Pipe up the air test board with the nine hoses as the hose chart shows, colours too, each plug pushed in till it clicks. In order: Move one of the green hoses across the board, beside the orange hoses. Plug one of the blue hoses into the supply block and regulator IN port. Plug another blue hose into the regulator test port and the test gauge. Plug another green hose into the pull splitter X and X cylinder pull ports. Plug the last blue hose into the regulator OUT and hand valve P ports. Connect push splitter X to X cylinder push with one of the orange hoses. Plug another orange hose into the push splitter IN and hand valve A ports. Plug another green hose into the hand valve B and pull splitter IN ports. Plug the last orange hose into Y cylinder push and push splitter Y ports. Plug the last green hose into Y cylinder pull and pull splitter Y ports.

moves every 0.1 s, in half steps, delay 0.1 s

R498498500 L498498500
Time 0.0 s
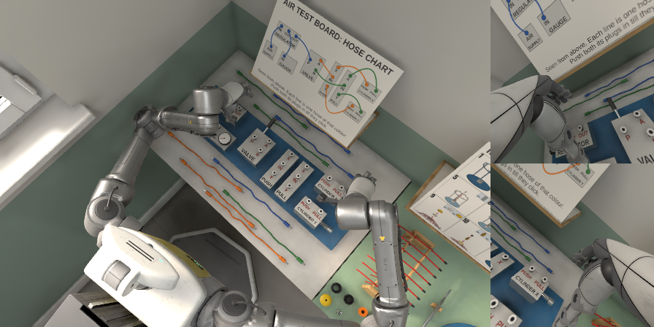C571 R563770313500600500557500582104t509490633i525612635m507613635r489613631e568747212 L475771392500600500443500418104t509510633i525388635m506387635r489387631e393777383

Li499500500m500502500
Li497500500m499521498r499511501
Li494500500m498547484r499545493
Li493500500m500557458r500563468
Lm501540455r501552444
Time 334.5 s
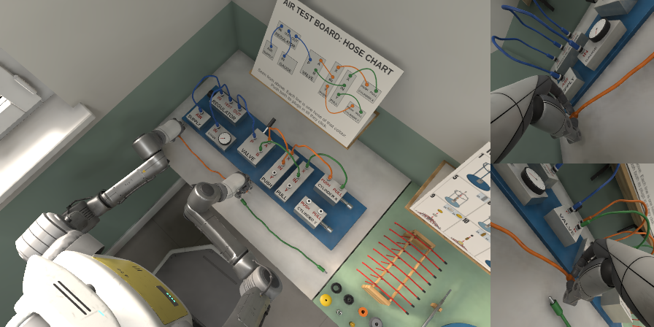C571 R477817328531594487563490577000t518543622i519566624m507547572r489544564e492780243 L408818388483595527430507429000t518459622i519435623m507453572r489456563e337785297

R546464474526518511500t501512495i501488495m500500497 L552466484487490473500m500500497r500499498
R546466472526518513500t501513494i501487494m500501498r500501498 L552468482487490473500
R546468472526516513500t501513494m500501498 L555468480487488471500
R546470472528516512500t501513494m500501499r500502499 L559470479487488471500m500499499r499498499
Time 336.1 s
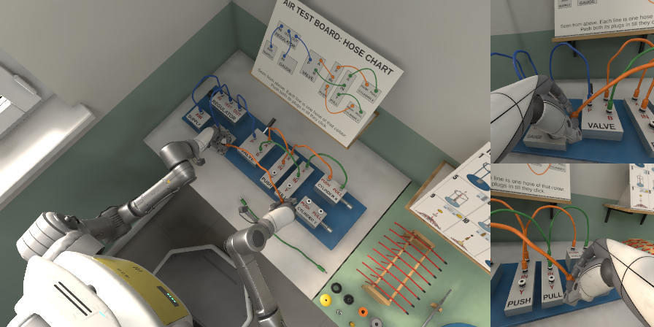C571 R511798313502585553596483524000t518543622i518567624m507548568r489547560e505786199 L464798365554584494469514406000t518458622i519435623m507452568r488453560e363792293

R539492489528518512500 L576494456487490475500t501487495e519500506
R540492492528518512500 L576498456486488477500t501487494e518498512
R540494494526518513500 L576502456486488477500t501487494i502513494e522498510
R542494496526518513500 L576504456486488477500t501487494e525498509
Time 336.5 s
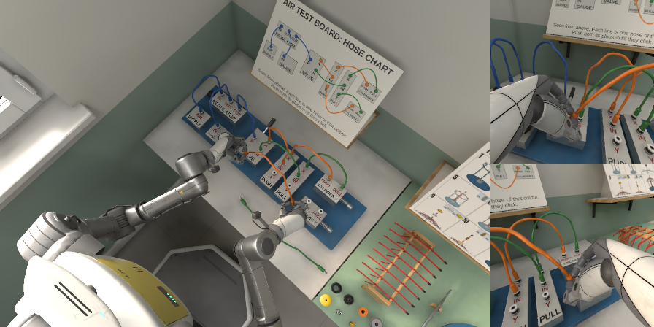C571 R520796312502574568599489509000t518543622i518567624m507548568r489547560e502787192 L480798356568573491478508403000t518458622i519435623m507452568r488453560e367792293

R541496500526518511500 L574508455486488477500t501487494e529498506
R538498501526516511500 L569514458488490479500t501489495i502511495e531500500
R536500503524516511500t501507497i501493497 L562518463488490479500t501490496i502509496e534500494
R529504506521514508500t501506497 L550522471491492482500t501489495i502511495e528500493
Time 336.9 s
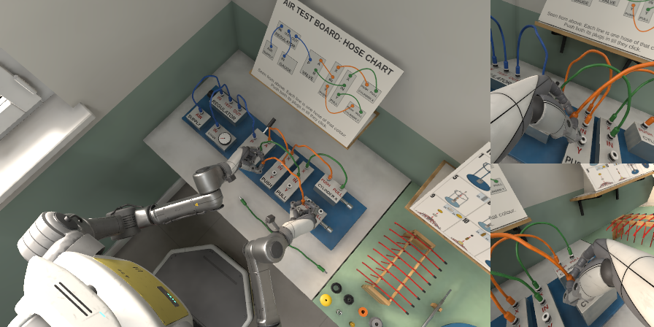C571 R529795313504560580600498496000t518543622i518567624m507548568r489547560e499788189 L496800348579561491487502401000t518458622i519435623m507452568r488453560e373792294

R523508509517512505500t501508497i501492497 L539524477492494486500t501490496i502509496e524500492
R515510509515510505500t501506498i501495498 L527526487494496489500t501491497i501508497e516500499
R508510510511508504500 L516524493496496491500t501494498i501505498e507498505
L507516497i501506498e502498509
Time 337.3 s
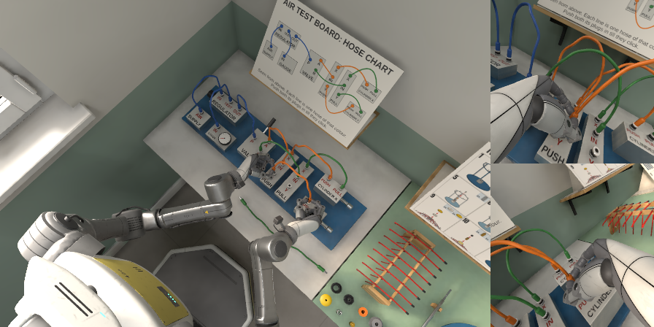C571 R533797315508551586599504488000t518543622i518567624m507548568r489547560e495789190 L504804344585553492491498400000t518458622i519435624m507452568r488453560e378792293

R500500502502502500500
hold
hold
hold
hold
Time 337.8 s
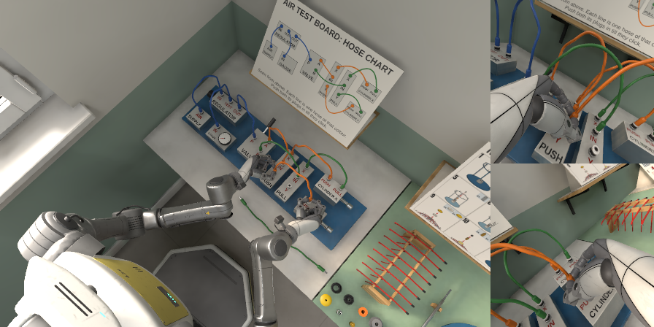C571 R534798315509550586599505487000t518543622i518567624m507548568r489547560e494790191 L505806344585552492492497400000t518458622i519435624m507452568r488453560e378792294

L496500501
hold
L496498501
hold
hold
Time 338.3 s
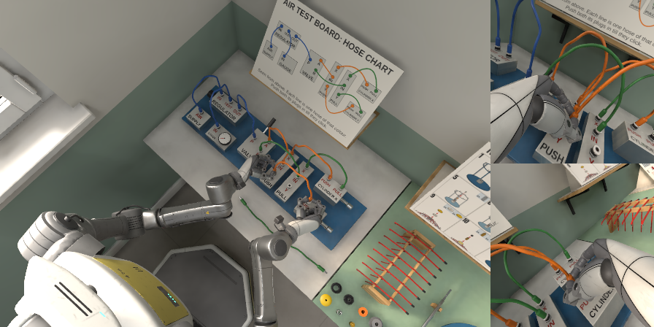C571 R534798315509550586599505487000t518543622i518567624m507548568r489547560e494790191 L505806344585552492492497400000t518458622i519435624m507452568r488453560e378792294

hold
R498502500503500496500 L498504500499500496500e498500502
R498506500505500495500 L498508500496500491500e495500503
R496510499 L498512500e495498507
R496510499 L498510500e496498511
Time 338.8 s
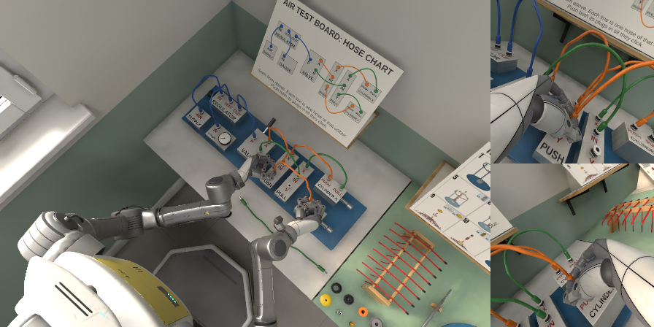C571 R534798315510548587599503487000t518543622i518567624m507548568r489547560e493790190 L505807344587549491492496400000t518458622i519435624m507452568r488453560e377792294

R498508500 L498508500e497496514
R498508498 L498508498e497496516
R498508498 L500508498e497496516
R498510498 L498508500t500495498i500505498e497498514
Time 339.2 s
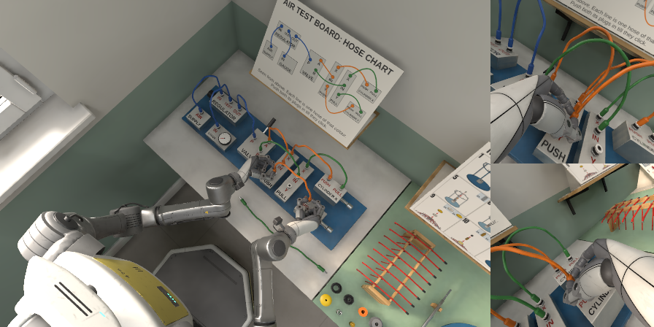C571 R534800316510547587599503487000t518543622i518567624m507548568r489547560e492790190 L505809344587548491492496400000t519456622i519437623m507452568r488453560e376791296

Ri501494498 Lt500495499i500504499e498498510
Rt501508497i501493497 Lt499502502i499498502m499501513r501504512
Rt501509496i501491497 L500500498t500501502i500501502
Rt501511495i501490496 Li500503501
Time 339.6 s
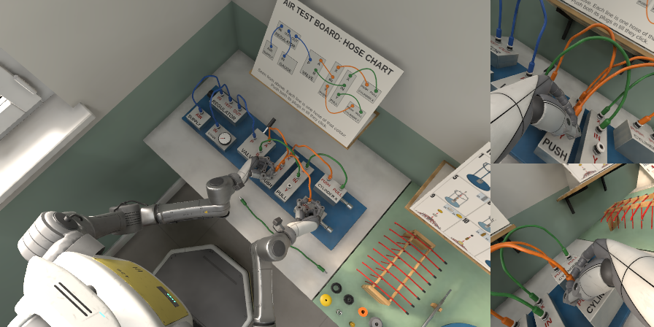C571 R534801315510547587599503487000t518543622i519567623m507548568r489547560e492790190 L505810344587548491492496400000t519453621i519440623m507453571r489455563e375791298

Rt501512494i502488495 Li500505500r500500502
Rt501513494 Lt500498499i500502499
R498498500t501513494 Lt501493497i501507496m500500498r500499498
Rt501513494 Lt501488494i502511493m500500496r500500497
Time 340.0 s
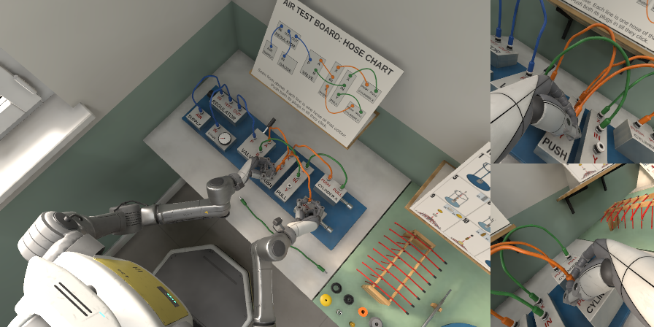C571 R534801315510547587599503487000t518543622i518566623m507548568r489547560e492791190 L505811344587548491492496400000t519455623i519441624m506453580r489457571e375791298

Rt501513494 Lt502486494i503513493r500500497
Lt501487494m500500497r500500497
Lm500500497r500500497
Rt502512495 Lt502490495i497509494m500500497r500500497
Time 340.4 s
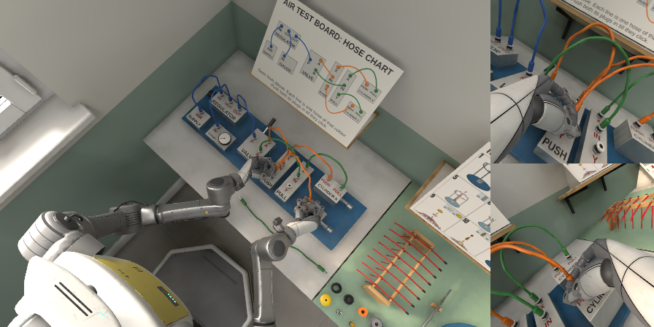C571 R534801315510548587599503487000t518543622i518566623m507548568r489547560e492791190 L505811344587548491492496400000t519452621i525443623m506453576r489456568e375791298

Rt501508497i501493498 Lt501497498i495503497m500500497r500500497
Rt501506498i501495499 Lt500501500i496499499m500500497r500499497
Ri501495498 Lm500500497
Lm500500499r500499499
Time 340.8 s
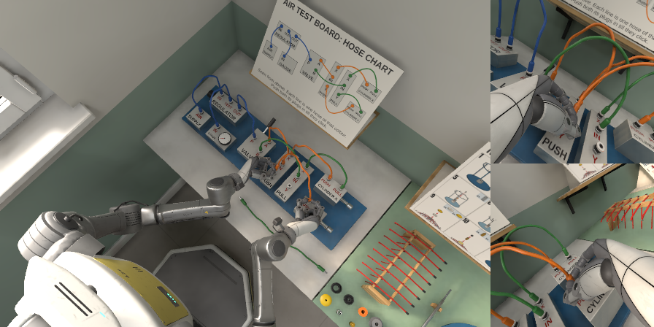C571 R533801315510548587599503487000t518543622i518567624m507548568r489547560e492791190 L505811344587548491492496400000t519453621i520441623m506453572r489456564e375791298

Lm500500501r500499501
Rt501505498i501496499 Lm500500502
Rt500502499i500498499 Lr500500502
R500500498500498500500t500499500i499500500 Lm500500501
Ri500501500
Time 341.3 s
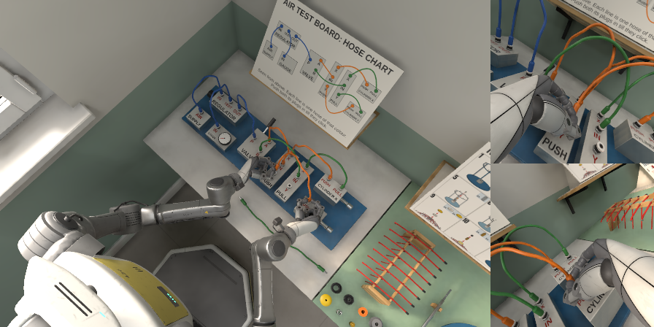C571 R533801315510548587599503487000t518543622i519567624m507548568r489547560e492791190 L505811344587548491492496400000t519454622i520440623m506453572r489455564e375791298

R498498500500500500500t500499500i500501500
R501496504493502503500t500499500i500501500 Lm500500501
R503492507487502506500t500497500i500503500 Li500502500
R503494507489500504500t500496500i500504500
